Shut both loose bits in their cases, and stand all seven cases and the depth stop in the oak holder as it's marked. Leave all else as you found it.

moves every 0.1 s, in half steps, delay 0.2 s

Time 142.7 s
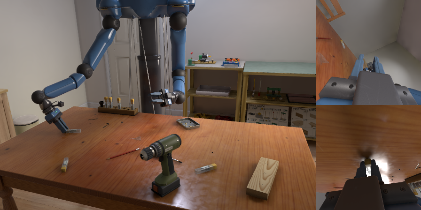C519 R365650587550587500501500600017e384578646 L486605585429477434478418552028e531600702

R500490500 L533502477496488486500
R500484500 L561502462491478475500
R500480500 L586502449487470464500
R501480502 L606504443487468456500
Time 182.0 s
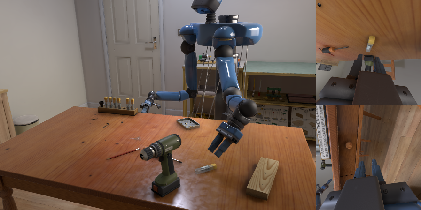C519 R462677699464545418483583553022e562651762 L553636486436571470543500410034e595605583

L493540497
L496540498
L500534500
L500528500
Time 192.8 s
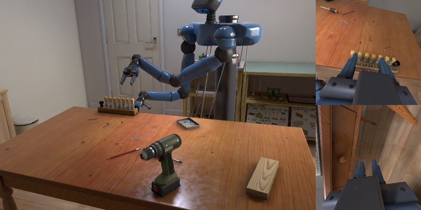C519 R444680700464553423479576562022e544651758 L443605669473556421405500532060e527607690

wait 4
L502500499
hold
hold
hold
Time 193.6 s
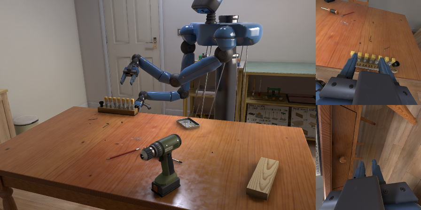C519 R444680700464553423479576562022e544651758 L443605669473555421405500533060e527607690

hold
hold
hold
hold
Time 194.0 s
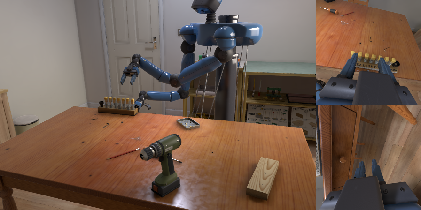C519 R444680700464553423479576562022e544651758 L443605669473555421405500532060e527607690

hold
hold
hold
hold
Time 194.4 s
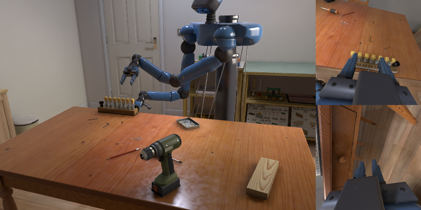C519 R444680700464553423479576562022e544651758 L443605669473555421405500532060e527607690

done
